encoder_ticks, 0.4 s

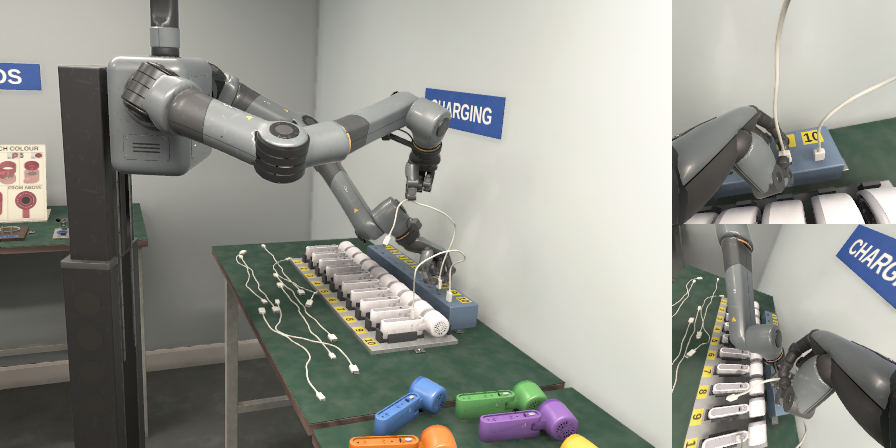R joints 62 38 -46 84 90 -75 -28, 617 -30 322, -9 -1 -100, 20 98 -3, 0, tips 18 38 108, 24 50 109, 6 45 63, -14 43 56. L joints 63 27 -98 62 26 -41 134, 718 59 88, 21 -36 -91, -84 -55 2, 0, tips 17 -34 108, 24 -53 109, 6 -45 64, -13 -42 57. Torso joints 795. Base. Camera 439 -1430 627, 1 97 -25, 100 1 5
2751,2483,1528,3006,3073,1197,1729,0,18,38,108,24,50,109,6,45,63,-14,43,56,2766,2358,933,2750,2344,1578,3569,0,17,-34,108,24,-53,109,6,-45,64,-13,-42,57,795,0,0,2048

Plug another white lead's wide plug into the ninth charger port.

2751,2483,1529,3007,3073,1197,1730,0,21,55,98,23,36,98,6,45,64,-13,42,56,2766,2358,933,2750,2342,1578,3570,0,20,-50,100,23,-39,99,6,-45,64,-13,-42,57,795,0,0,2048
